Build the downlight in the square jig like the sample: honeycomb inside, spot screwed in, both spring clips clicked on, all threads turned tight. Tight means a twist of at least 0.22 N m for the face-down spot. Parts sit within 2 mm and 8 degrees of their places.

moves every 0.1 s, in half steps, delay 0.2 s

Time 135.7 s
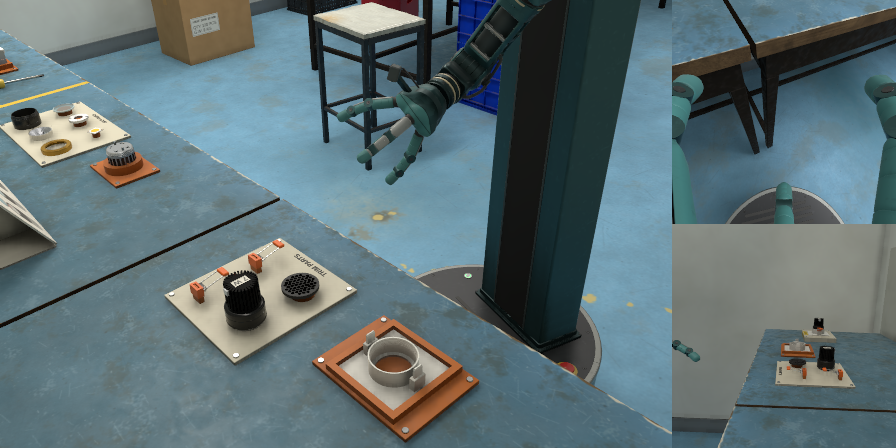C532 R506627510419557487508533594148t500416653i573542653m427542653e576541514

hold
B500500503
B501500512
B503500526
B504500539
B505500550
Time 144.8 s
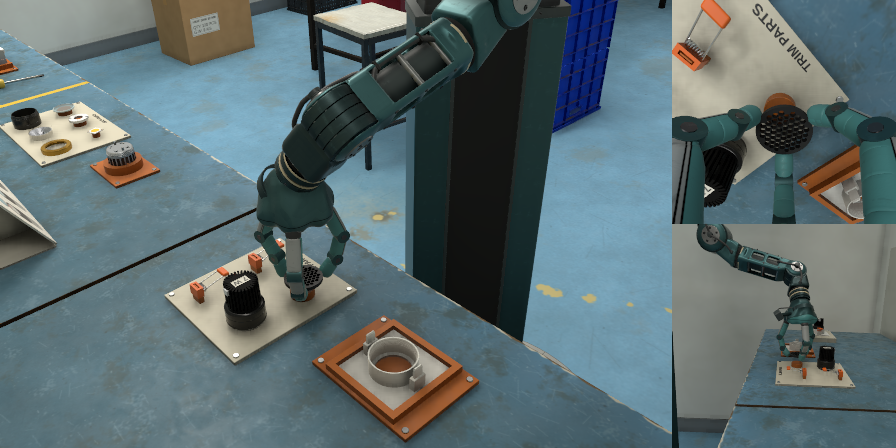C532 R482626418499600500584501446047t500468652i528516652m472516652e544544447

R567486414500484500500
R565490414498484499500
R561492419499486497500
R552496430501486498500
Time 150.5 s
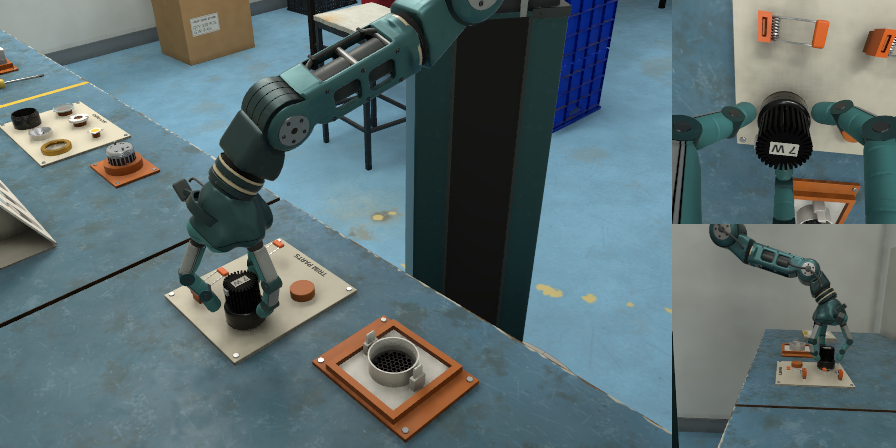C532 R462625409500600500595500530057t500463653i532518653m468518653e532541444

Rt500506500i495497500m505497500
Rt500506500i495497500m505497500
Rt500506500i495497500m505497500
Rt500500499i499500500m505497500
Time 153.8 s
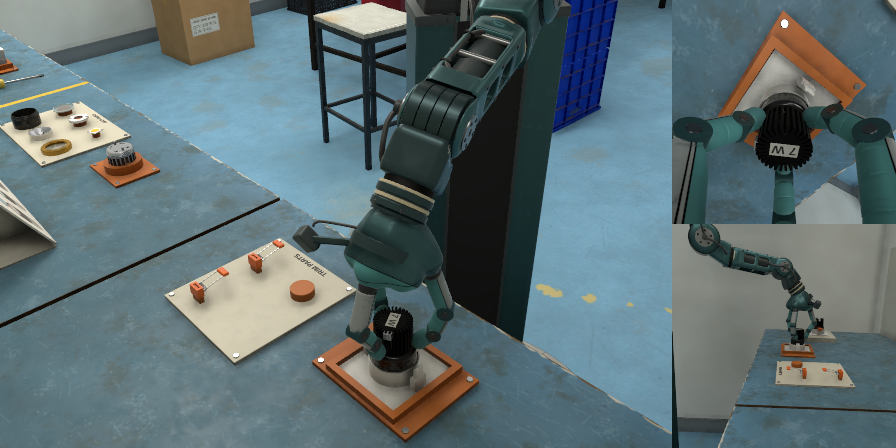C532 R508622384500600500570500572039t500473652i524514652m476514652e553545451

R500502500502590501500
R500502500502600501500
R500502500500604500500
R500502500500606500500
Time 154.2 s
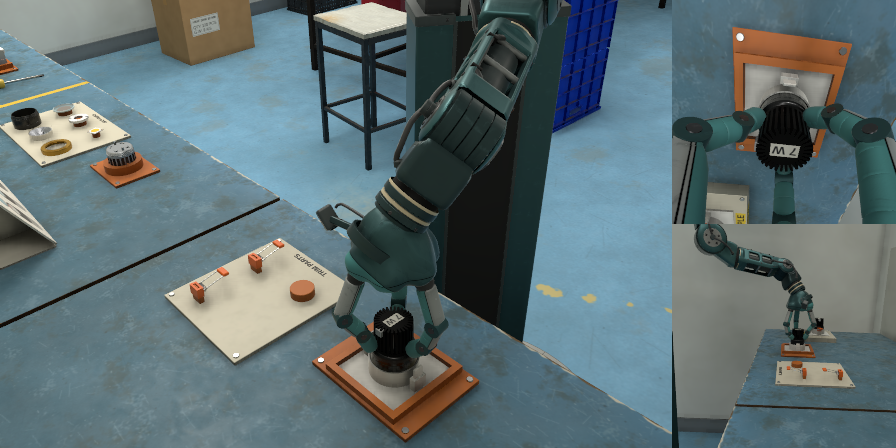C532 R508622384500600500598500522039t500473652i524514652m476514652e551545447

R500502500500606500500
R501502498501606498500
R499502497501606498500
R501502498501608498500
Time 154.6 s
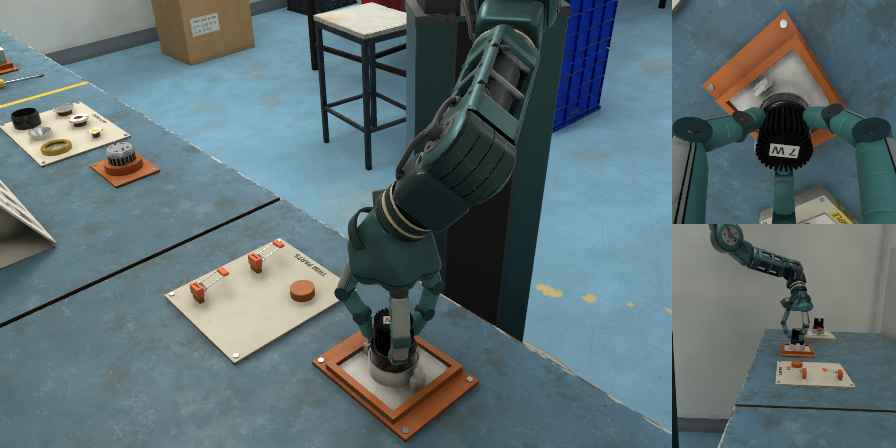C532 R508622384499600499585500447039t500473652i524514652m476514652e547542434

R500500500501608498500
R500500500501606498500
R500502500501606498500
R500500500501606498500
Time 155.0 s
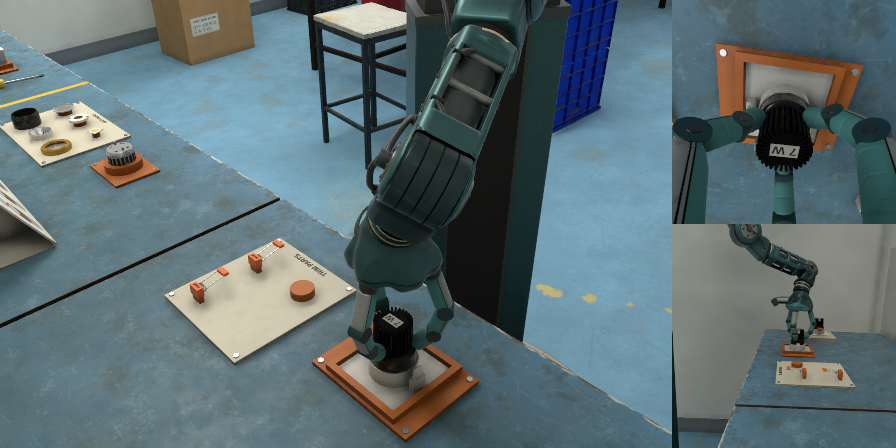C532 R508622384499600500522500403039t500473652i524514652m476514652e539536422

R500500500499606497500
R500502500498606499500
R500500500500606500500
R500500500500606500500
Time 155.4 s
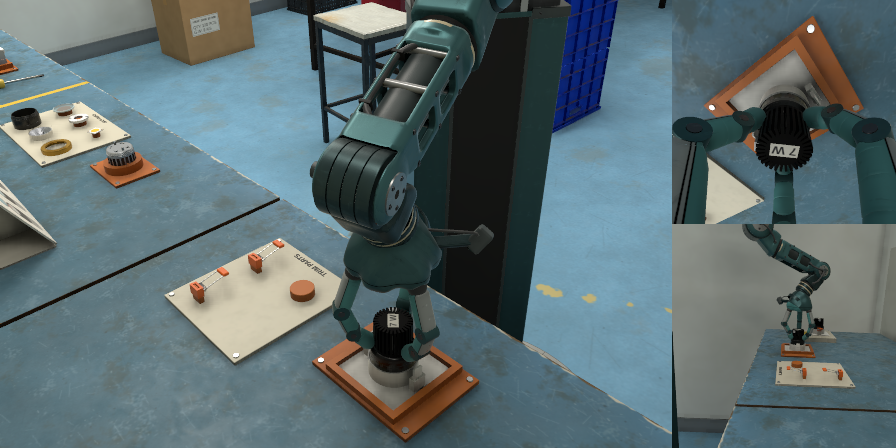C532 R508622384500600500447500415039t500473652i524514652m476514652e531531416

R500502500500606500500
R500502500498604499500
R500502500497604501500
R500502500499606502500
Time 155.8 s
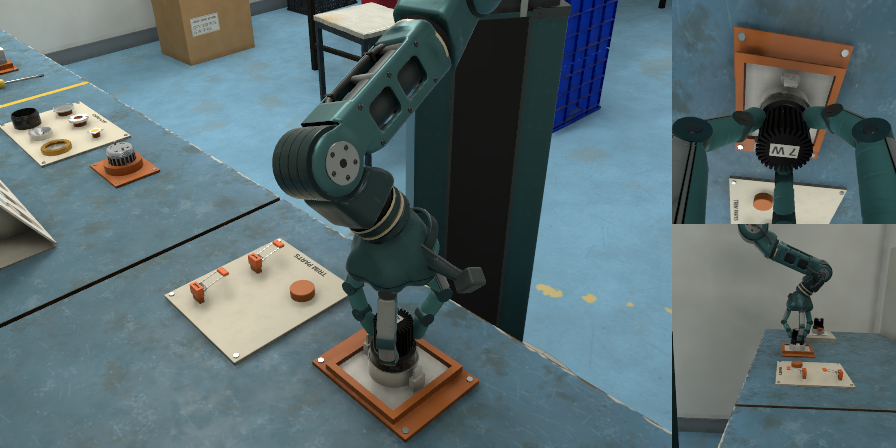C532 R508622384500600500403500477039t500473652i524514652m476514652e528534423

R500502500500606500500
R500502500500604500500
R500502500499604502500
R500502500499606502500
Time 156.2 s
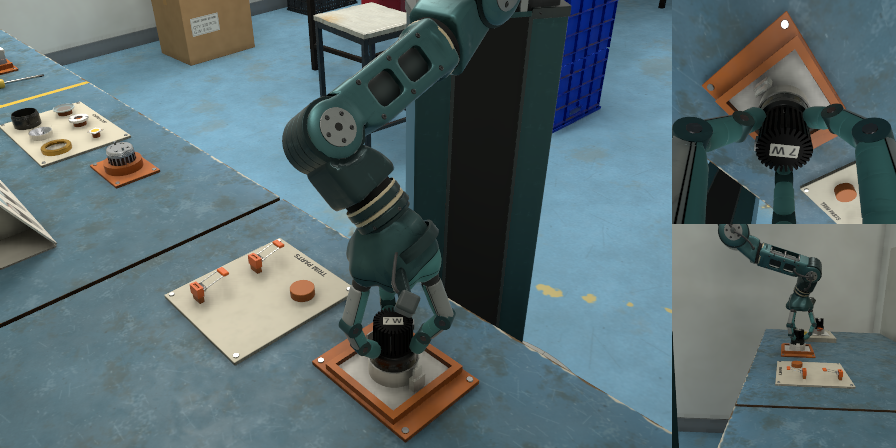C532 R508622384500600500415500552039t500473652i524514652m476514652e535540436

R500502500499606502500
R500502500500600500500
R502502501500594500500
R502502501502588501500
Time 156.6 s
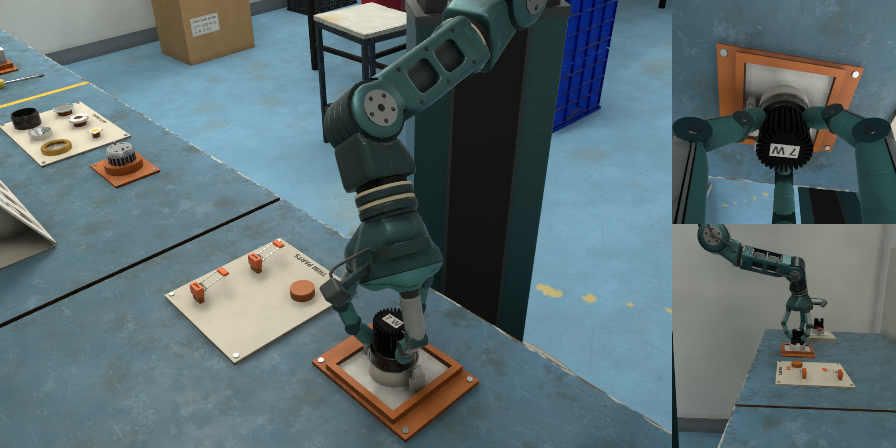C532 R508622384500600500476500597039t500473652i524514652m476514652e546544446

R502502501502578501500
R500502500499556502500
R500502500499526502500
R500502500500508500500
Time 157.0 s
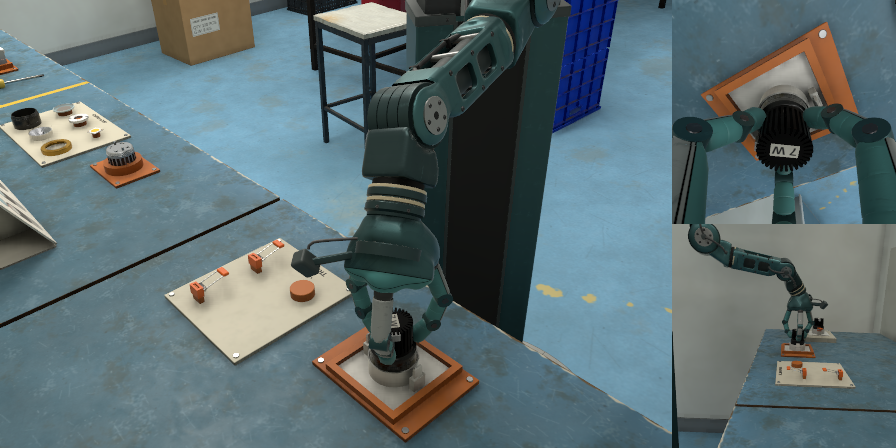C532 R508622384500600500535500594039t500473652i524514652m476514652e551545451

hold
hold
R500498500t500512495i485490493m515491493
R500496500t500499500i499500500m501500500
R500494500i501500500m499500500
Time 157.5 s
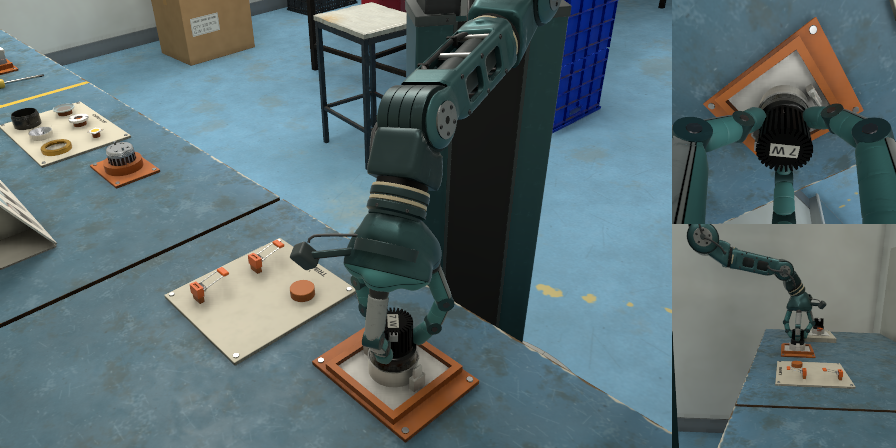C532 R508622384500600500541500591039t500473652i524514652m476514652e552545452

R500492500500494500500t500499500i501501500m499501500
R500494500500470500500t500499500i501501500m499501500
R500498500500442500500t500498500i502501500m499501500
R500500500500420500500t500497500m498501500
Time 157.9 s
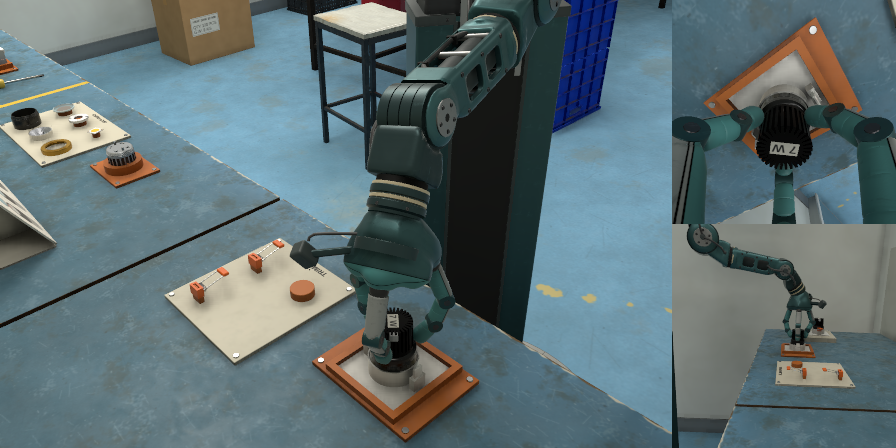C532 R508621384500600500540500592043t500470652i526515653m474515653e552545452

R498500499500408500500
R498500499500398500500
R499500497500392500500m499501500
R499498497501388498500i501500500
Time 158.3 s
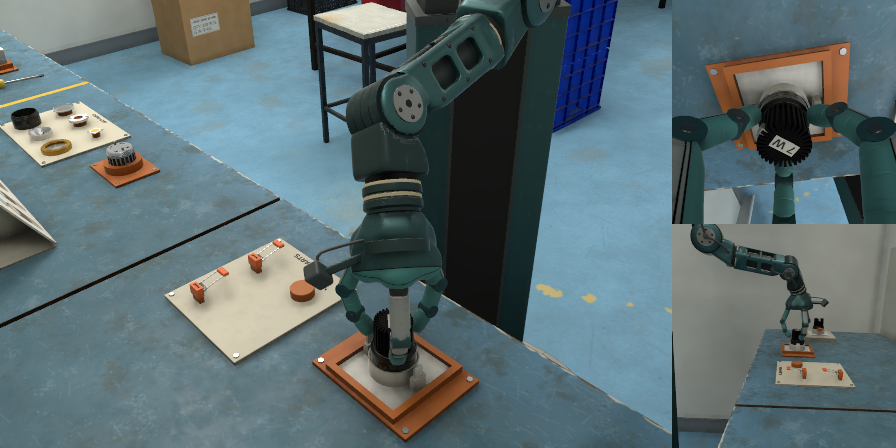C532 R508621384499600500478500598048t500467652i528516653m472516653e547544447

R498498499501388498500
R497500501500388500500
R500500500500388500500
R501500498503388499500
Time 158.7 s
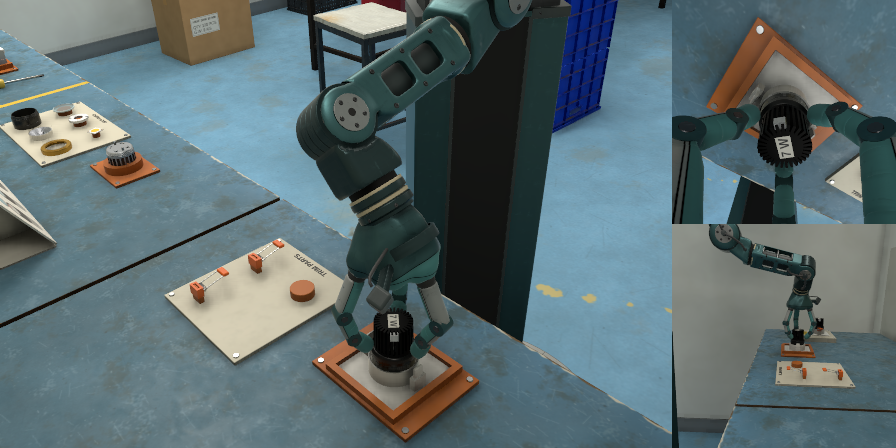C532 R508621384500600500419500559049t500467652i528516653m472516653e538542439

R501498498503388499500
R500498500500388500500
R500500500500388500500
R502500501502388501500
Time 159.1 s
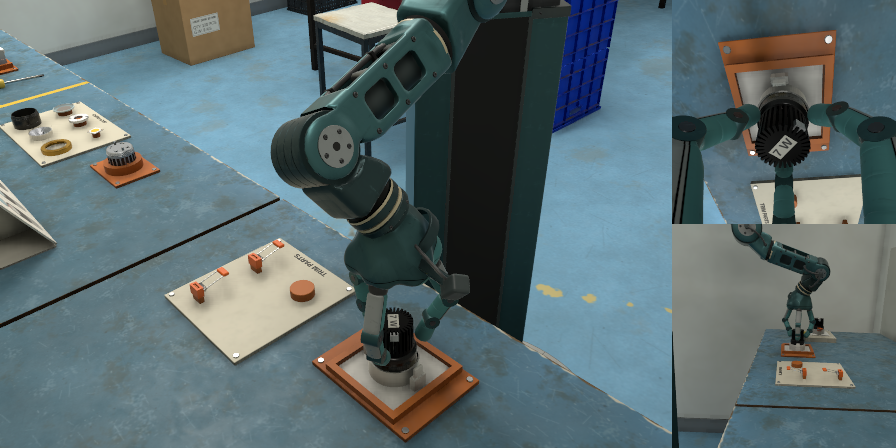C532 R508621384500600500402500481050t500467652i529517653m471516653e530535426

R503498499502388501500
R503500499500390500500
R500500500500390500500
R500500500500388500500
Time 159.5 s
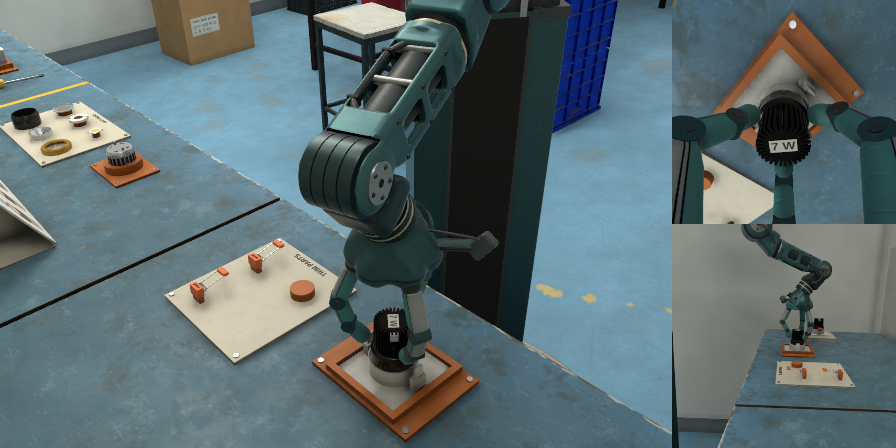C532 R508621384500600500448500415050t500467652i529517653m471516653e531532418

R500500500502388501500
R502500501502390501500
R502500501500390500500
R499500502500400500500
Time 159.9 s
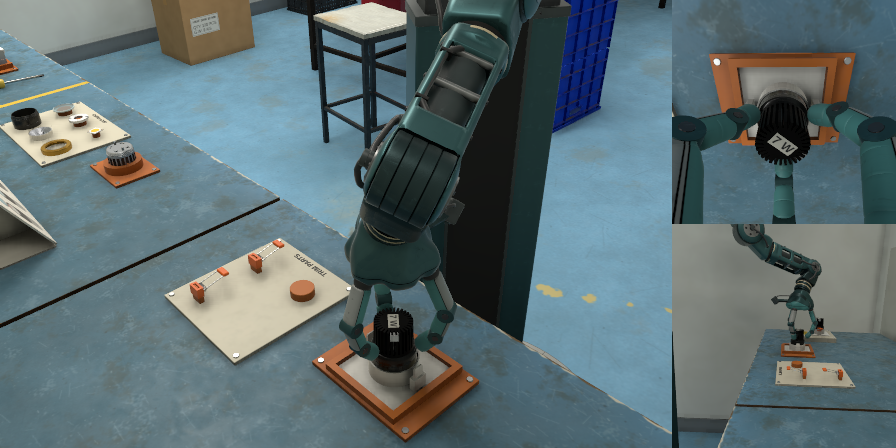C532 R508621384500600500528500404050t500467652i529517653m471516653e539536421

R499500502499416502500
R500500500499446502500
R502500501500478500500
hold
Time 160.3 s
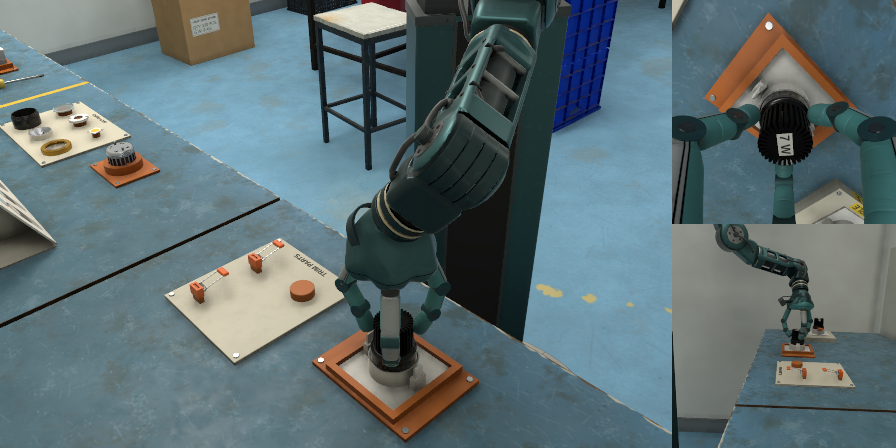C532 R508621384500600500585500447050t500467652i529517653m471516653e546541432

hold
R500502500t500501500i498499500m501499500
Rt500505500i495497500m505497500
R500502500
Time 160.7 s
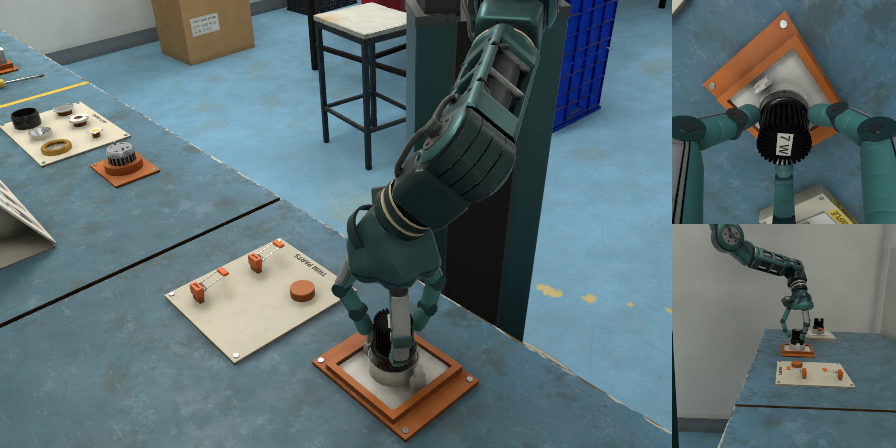C532 R508621384500600500590500456050t500467652i529517653m471516653e547542434

R500504500t500505500i495497500m505497500
Rt500499500i499500500m502499500
R500504500500504500500t500509497i488493495m511494496
R500504500500530500500t500518493i477487488m522487489
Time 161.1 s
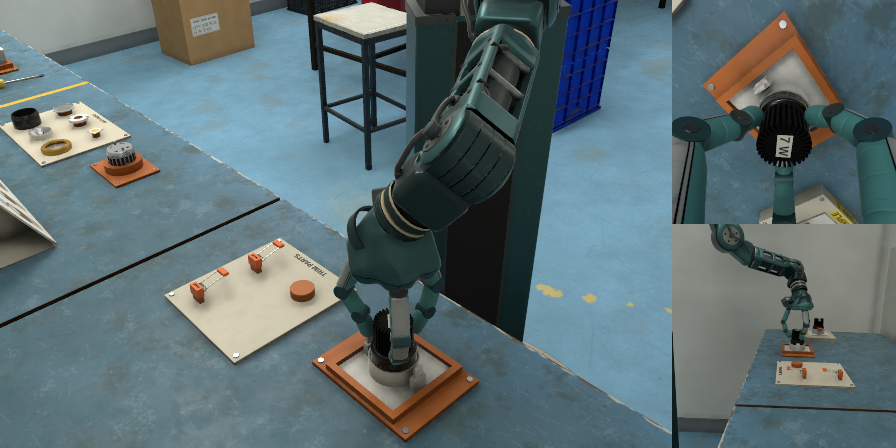C532 R508621384500600500589500455043t500470653i526515653m475514653e547542434

R500502500500560500500t500525488i469482481m529483482
R500500500500586500500t500524489i470483483
R500500500500602500500
R500500500500610500500
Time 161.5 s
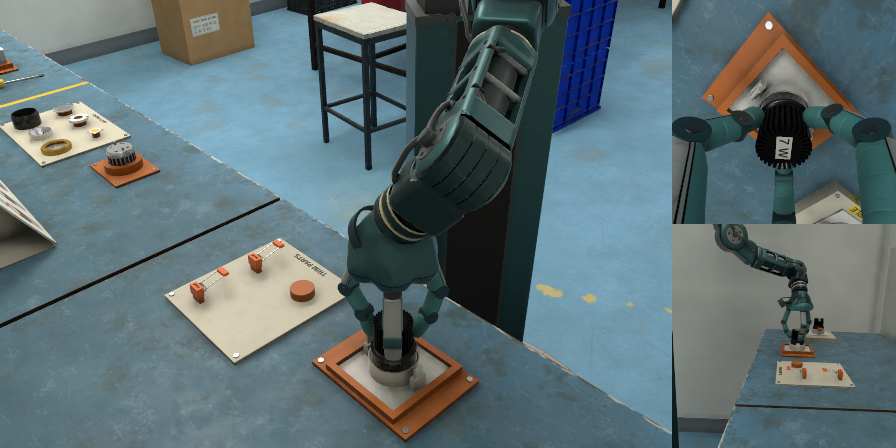C532 R508622384500600500578500437039t500472652i524514652m477514652e545540430

R500500500500612500500
R500500500501612498500
R500500500501610498500
R500500500500612500500
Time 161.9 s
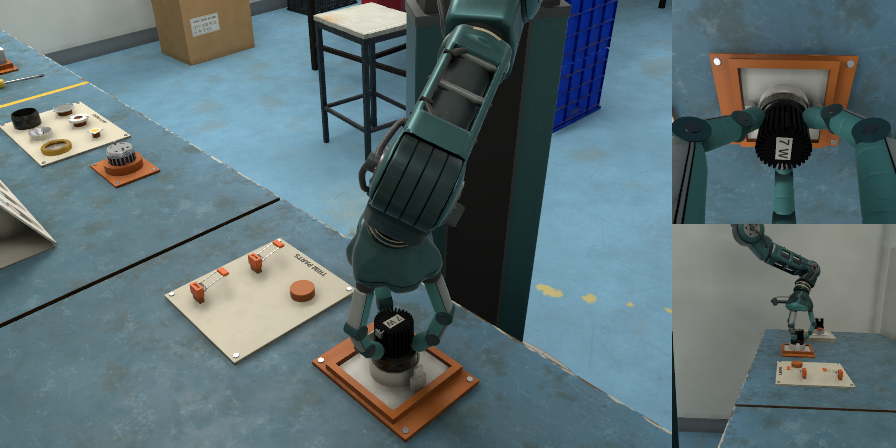C532 R508622384500600500510500400039t500472652i524514652m477513652e537534419

R500500500500612500500
R500500500500612500500
R500500500500610500500
R500500500497612501500
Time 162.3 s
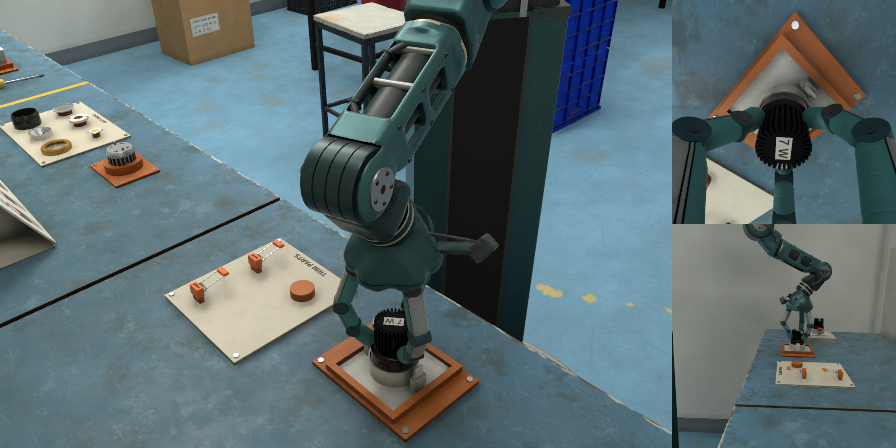C532 R508622384500600500433500426039t500472652i524514652m477513652e529531418

R500500500497612501500
R500500500500612500500
R500500500500610500500
R500500500500612500500
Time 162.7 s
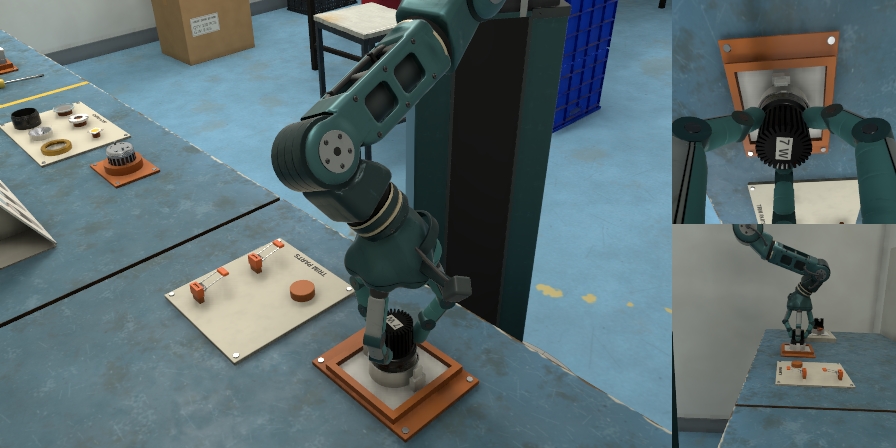C532 R508622384500600500400500499039t500472652i524514652m477513652e531537429

R500500500500612500500
R500500500499612502500
R500502500499610502500
R500502500499604502500
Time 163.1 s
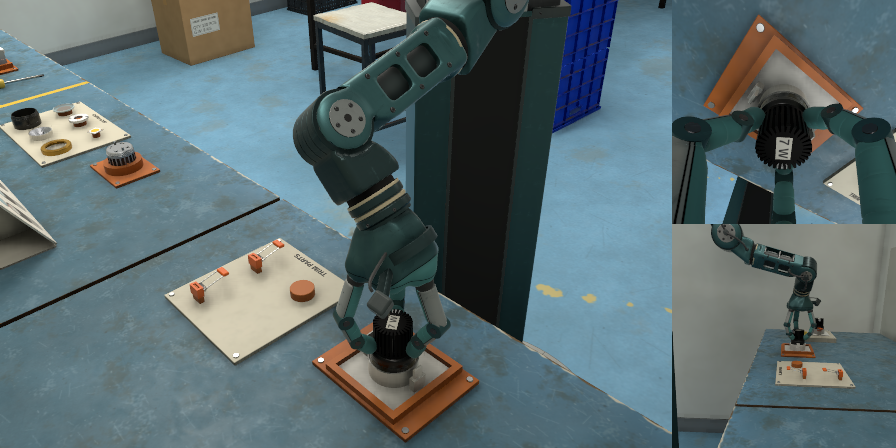C532 R508622384500600500431500573039t500472652i524514652m477513652e540542441

R500500500499600502500
R500500500500590500500
R501500498500580500500
R501500498499554502500
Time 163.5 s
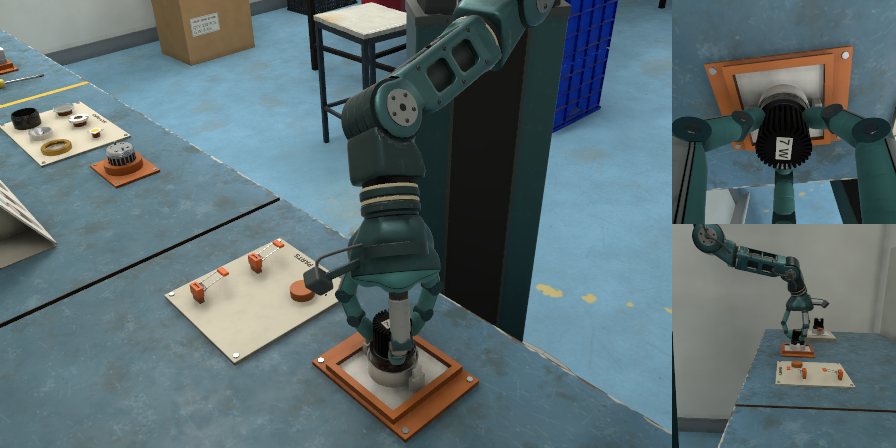C532 R508622384500600500502500600039t500472652i524514652m477513652e549545449

R501500498499524502500
hold
hold
R500498500t500521491i474484486m525485486
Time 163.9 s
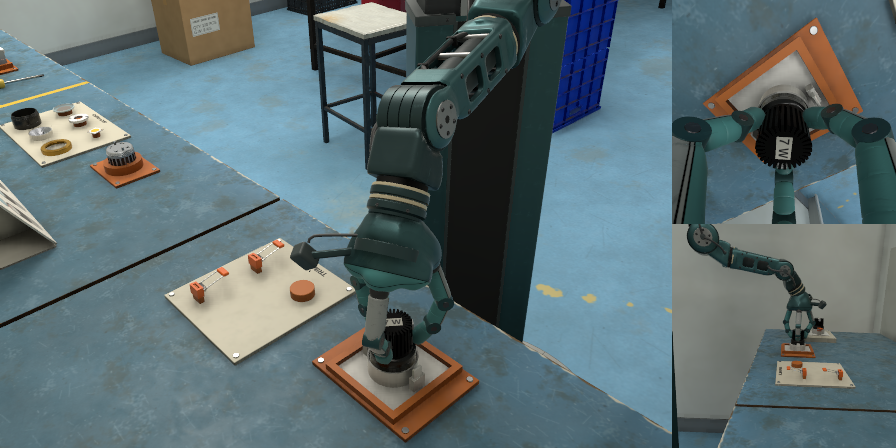C532 R508622384499600500541500591039t500472652i524514652m477513652e552545452

R500496500t500510496i488492495m512493495
R500496500t500499500i500500501m500500501
R500496500500494500500i501500500m499500500
R500496500500470500500t500499500i501501500m499501500
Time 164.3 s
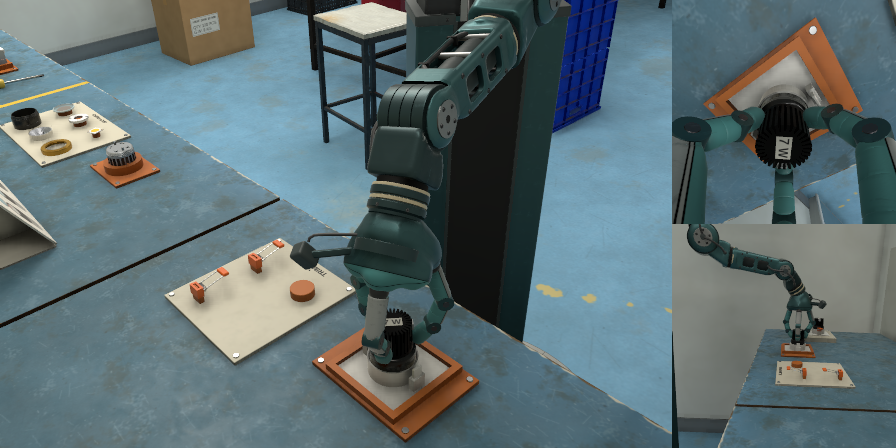C532 R508622384500600500541500591040t500471652i524514652m476514652e552545452

R499498502501442498500t500499500i501501499m499501499
R500500500501420498500t500498499i502501499m498501499
R500500500500408500500t500498499
R498500499498398499500t500498500
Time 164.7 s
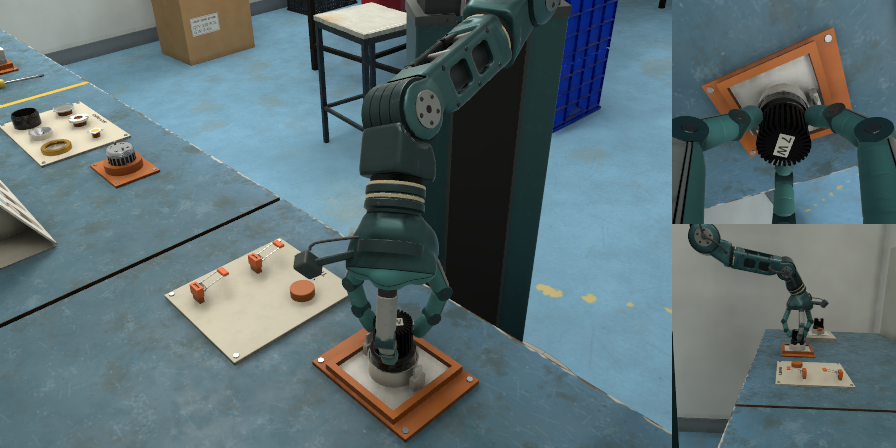C532 R508621384500600501513499599044t500469652i526515652m474515652e551545451

R498500499498392499500t500499500m498501500
R499498497500388500500t500500501
R500500500500388500500t500500501
R498500499501388498500i501500501
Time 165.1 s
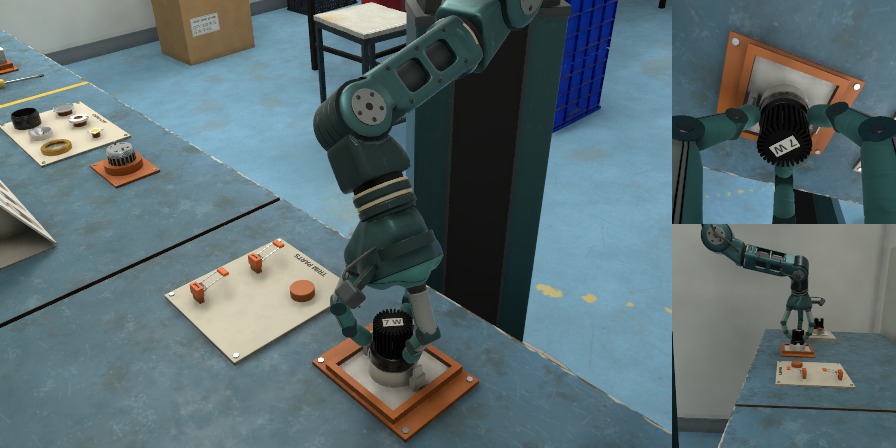C532 R508621384500600500441500581048t500467652i528516652m472516652e544544445

R500500500503388499500
R500498500502388501500
R500500500500388500500
R501498498501388498500
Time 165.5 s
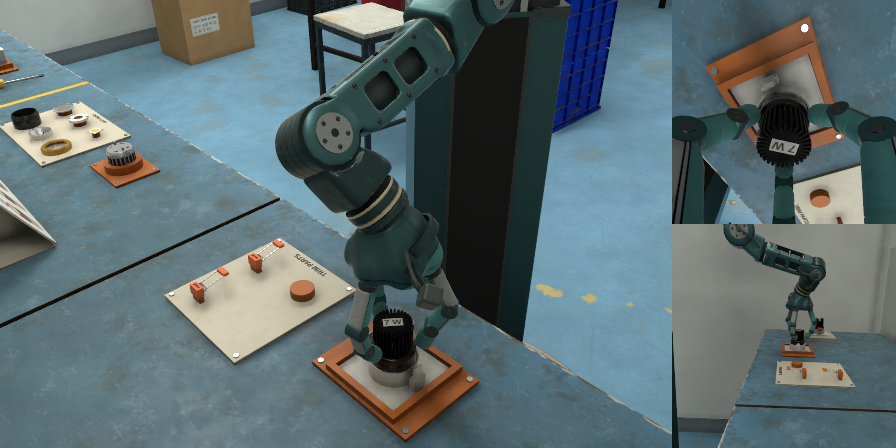C532 R508622384500600500401500511050t500467653i529517653m472516652e533539433

R501498498502388501500
R500500500502388501500
R502500501500388500500
R503498499500388500500
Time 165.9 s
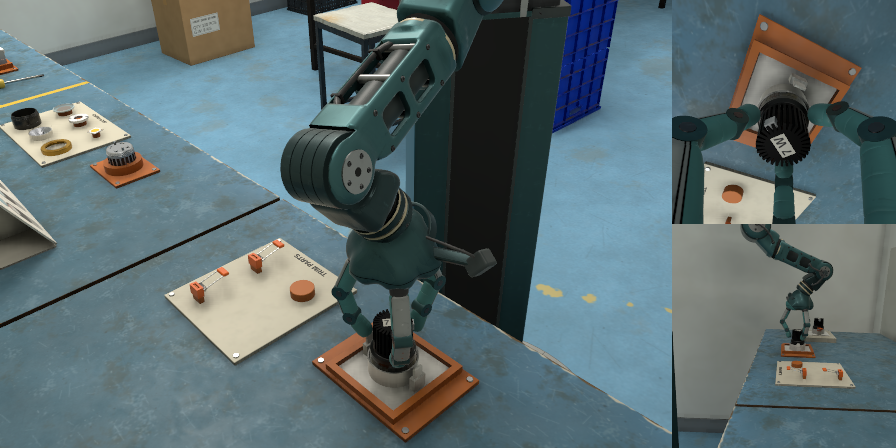C532 R508621384500600500425500434050t500467653i529517653m472516652e529533421

R502500501500388500500
R500500500500390500500
R500500500502388501500
R500500500502388501500
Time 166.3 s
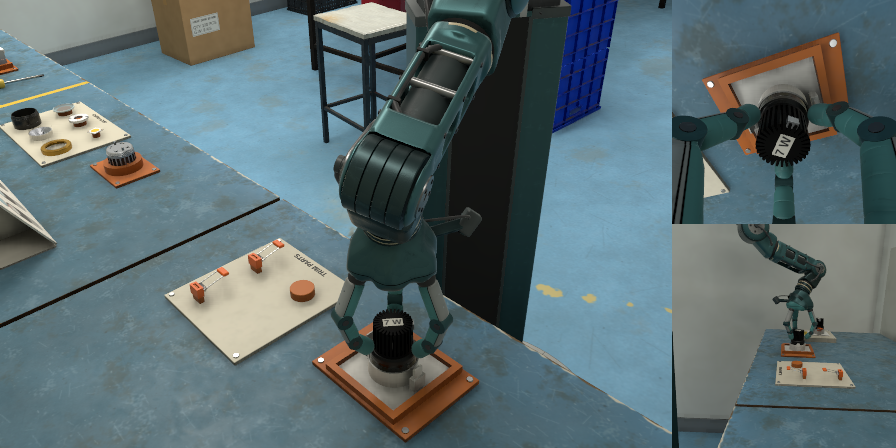C532 R508621384501600499498499400050t500467653i529517653m472516652e534533418

R502500501500390500500
R501500503500400500500
R501500503499416502500
R500500500499446502500
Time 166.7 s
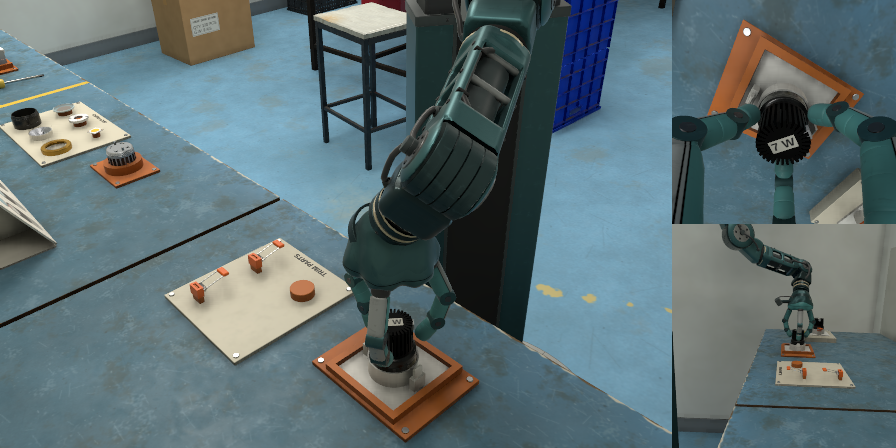C532 R508621384501600501577500436050t500467653i529517653m472516652e545540430

R500500500500478500500
hold
hold
R500502500t500502500i498499500m500500501
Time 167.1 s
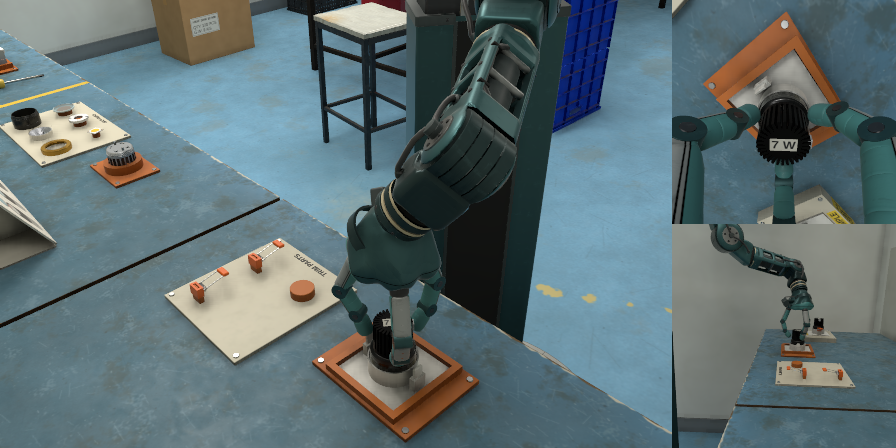C532 R508621384500600501590500457050t500467653i529517653m472516652e547542434

R501502503t500506500i495497500m503498501
R502502501
R500502500t500506500i495497500m505497500
R500504500t500500499i499499499m505497499
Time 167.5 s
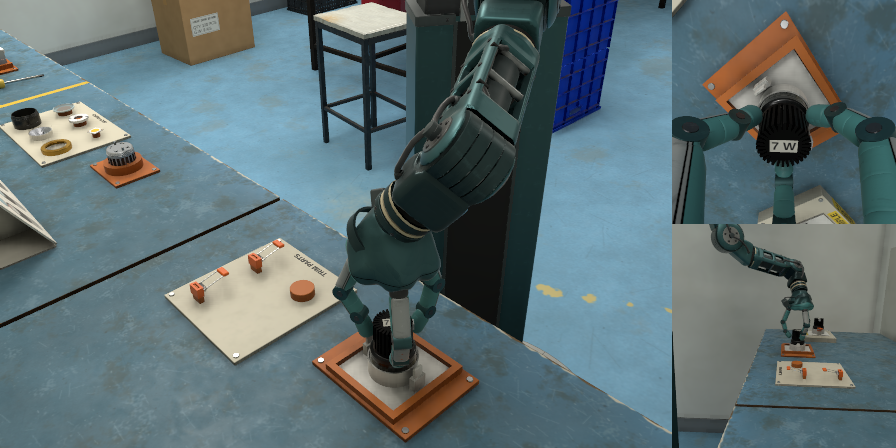C532 R508622384500600501590500456045t500470653i526515653m472516653e547542434

R500504500500504500500t500505498i493496498m506497498
R500504500500530500500t500515494i482490491m517490492
R500502500500560500500t500523490i472484485m526485486
R500502500500586500500t500526488i470482482m529483483
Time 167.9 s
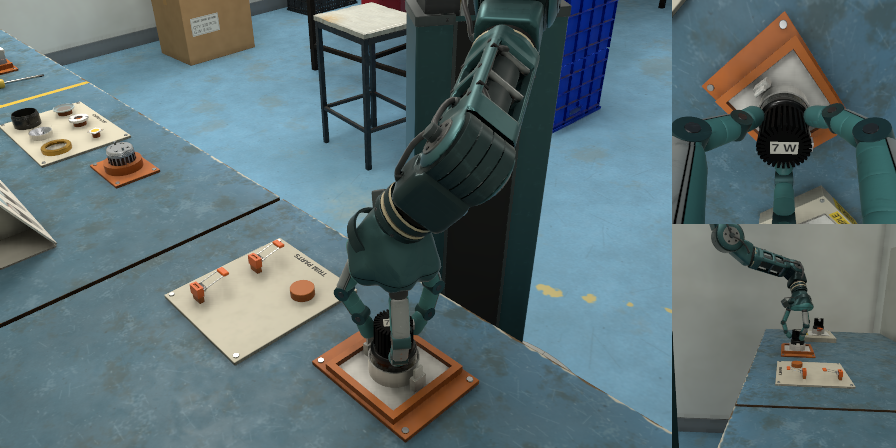C532 R508622384500600500588500453041t500471653i525514653m475515653e547542434

R501502498500604500500t500523490i473484485m526485486
R501500498500610500500t500525489i471483483m529483484
R500500500500612500500
R498500499500612500500
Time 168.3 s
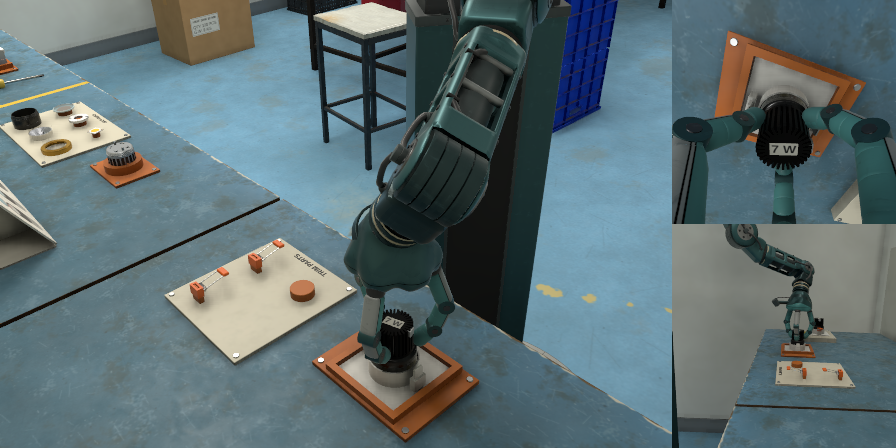C532 R508622384500600500541500409039t500473652i524514652m476514652e541538424

R498500499500612500500i471483483
R498500499500612500500
R500500500498612499500
R500500500498612499500
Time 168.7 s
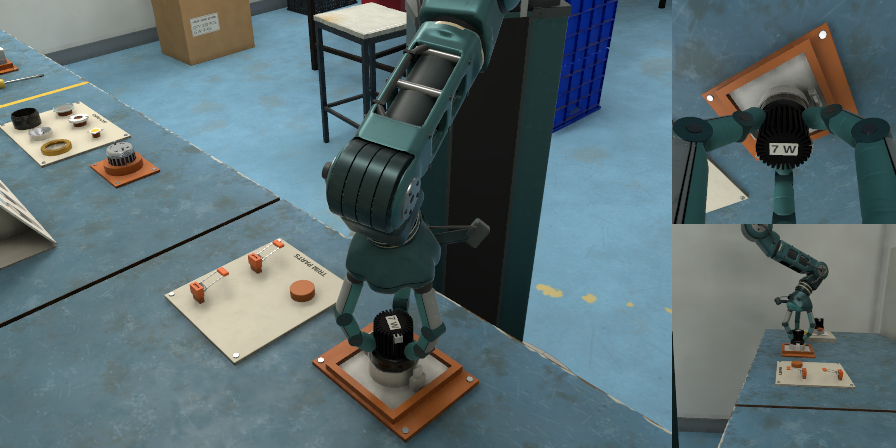C532 R508622384500600500460500408039t500473652i524514652m476514652e532531416

R500500500500612500500
R500500500500612500500
R500500500500612500500
R500500500500612500500
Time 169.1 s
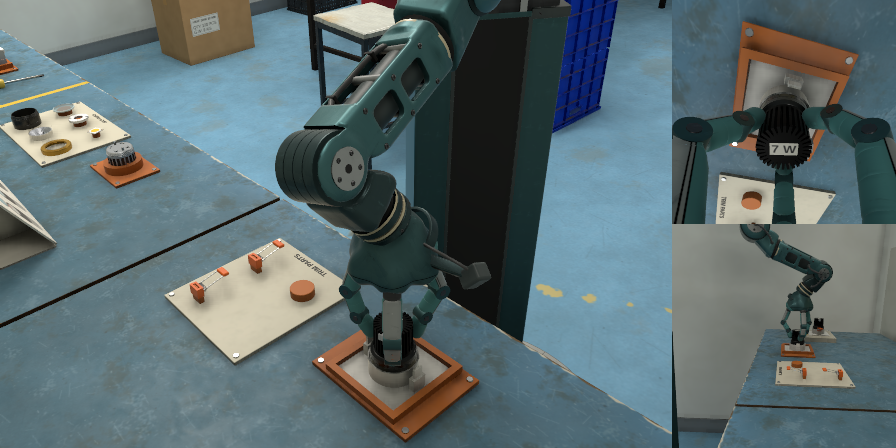C532 R508622384500600500405500468039t500473652i524514652m476514652e528533422

R500502500499612502500
R500502500499612502500
R500502500498610499500
R500502500500610500500
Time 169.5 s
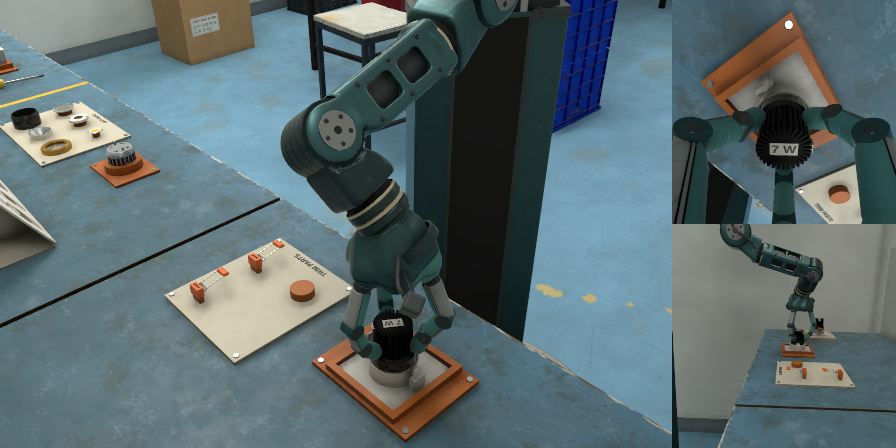C532 R508622384500600500412500548039t500473652i524514652m476514652e534540435

R502502501499610502500
R502502501499606502500
R501502503500602500500
R501502503502592501500
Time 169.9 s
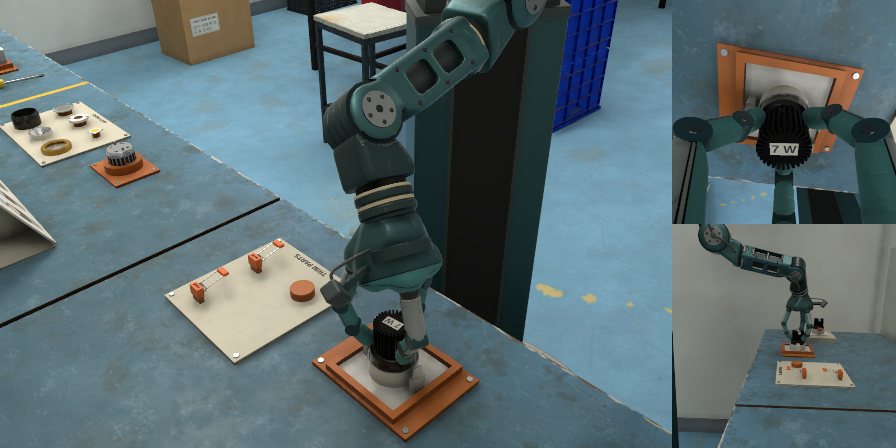C532 R508622384500600500475500597039t500473652i524514652m476514652e545544446

R502502501502580501500
R501500498499552502500
hold
R501500498500506500500t500521491i475485487m524486487
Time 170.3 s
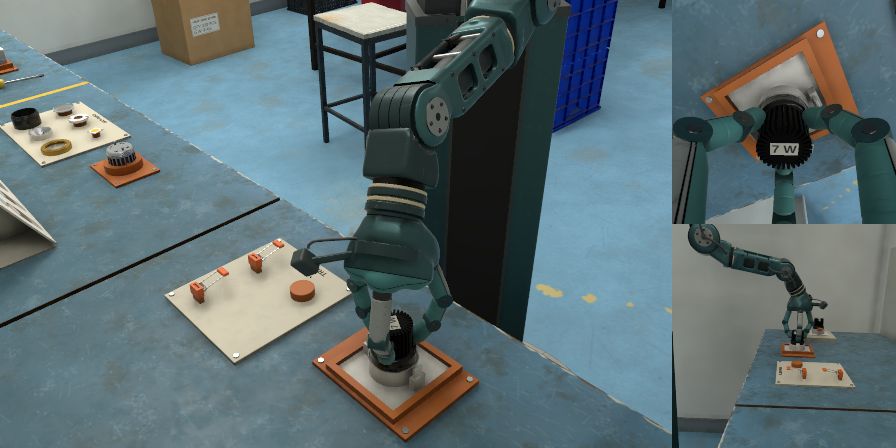C532 R508622384500600500537500593039t500473652i524514652m476514652e552545451

Rt500518493i479487490m520488490
Ri479487490m520488490
Rt500516494i481488491m519489491
R500500500t500507498i491494497m509495497
R500498500t500500499i499500500m500500501
R500496500t500499500i501500500m499500500
R500496500500498500500t500499500i501501500m499501500
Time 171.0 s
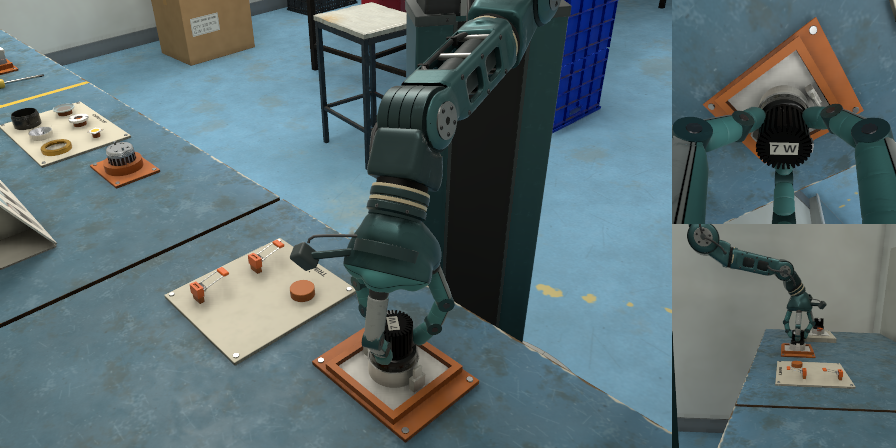C532 R508622384500600500542500591040t500472652i524514652m476514652e552545452

R500498500500480500500t500499500i501501499m499501499
R500498500500454500500t500497499i502501499m498501499
R499500502501428498500i502501499
R500500500501412498500i502501500
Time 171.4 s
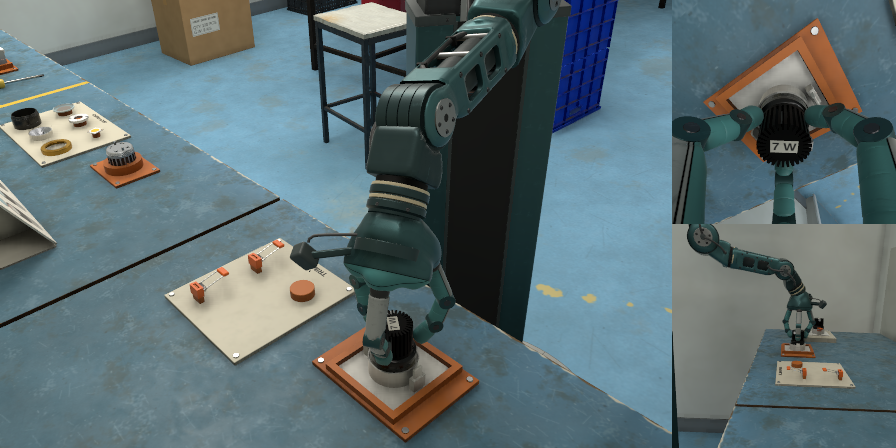C532 R508622384500600500536500593044t500470653i526515653m474515653e552545452

R499498497500402500500t500499500
R499498497498398499500
R498500499498396499500
R498500499500396500500m499500500
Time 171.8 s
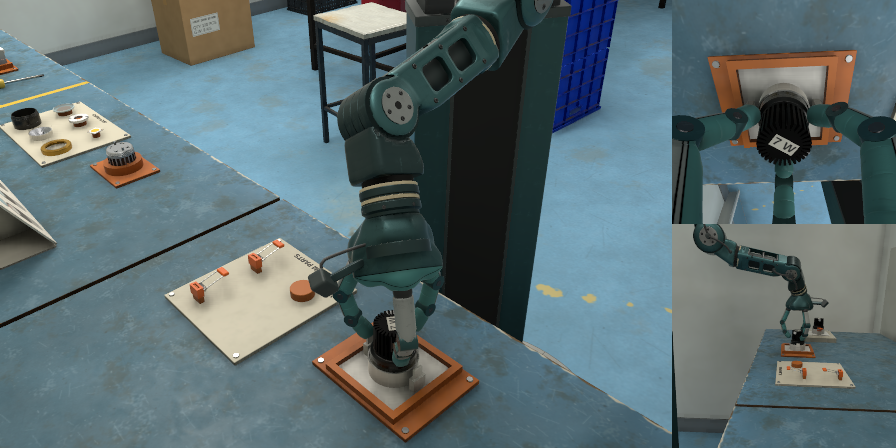C532 R508622384500600501476499597049t500467652i528516652m472516652e547545447

R498500499500396500500
R500500500500396500500
R500500500503398499500
R500498500503398499500
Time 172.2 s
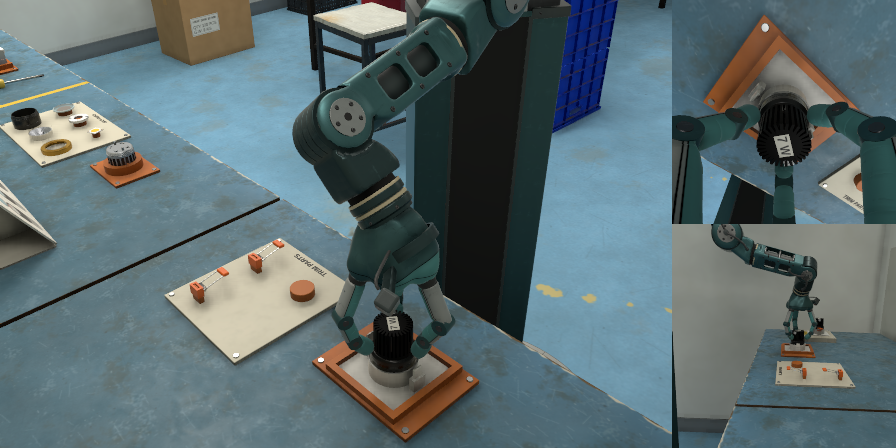C532 R508622384499600499415500553049t500467652i528516652m472516652e537541438

R501498498500398500500
R503500499500398500500
R500500500500396500500
R500498500501396498500
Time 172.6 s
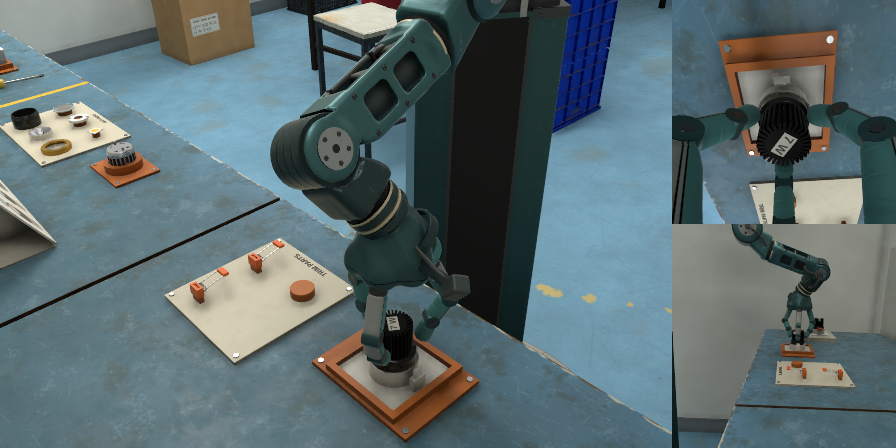C532 R508622384500600499402500481049t500467652i528516652m471517652e530535426

R503498499502398501500
R503500499502398501500
R500500500500398500500
R500500500500398500500
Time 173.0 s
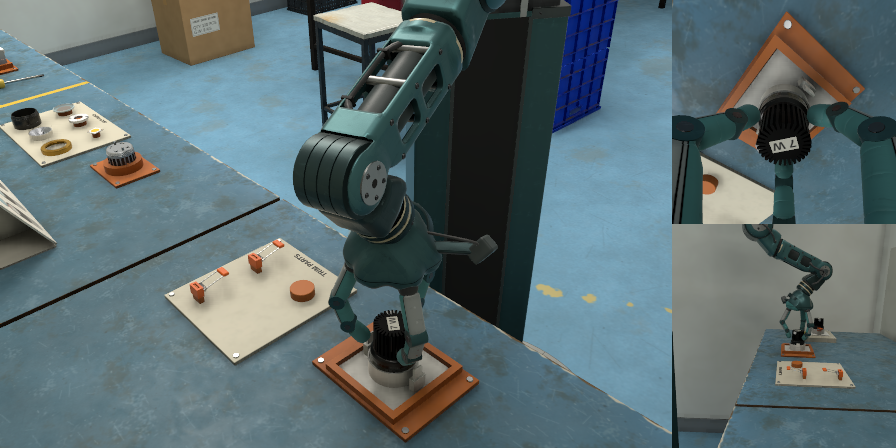C532 R508622384500600500443500418049t500467652i528516652m471517652e530531418

R502500501500398500500
R500500500500396500500
R500500500500398500500
R502500501499398502500
